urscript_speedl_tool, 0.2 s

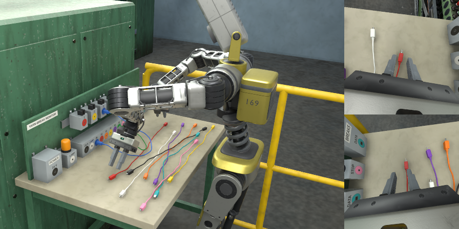R -17 731 1747, 14 81 57, 97 0 -23, 29. L -187 753 1253, -32 81 -49, -84 0 55, 29. Base. Camera 809, 2 38 92, 100 -6 0

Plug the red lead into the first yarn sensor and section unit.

speedl(in_tool([0.027, 0.049, 0.107, -0.25, 0.00, 0.36]), a=5) # right
rq_move(189) # right
speedl(in_tool([0.000, 0.000, 0.000, 0.00, 0.00, 0.00]), a=5) # left
rq_move(189) # left
set_base([0.000, 0.000, 0.00])
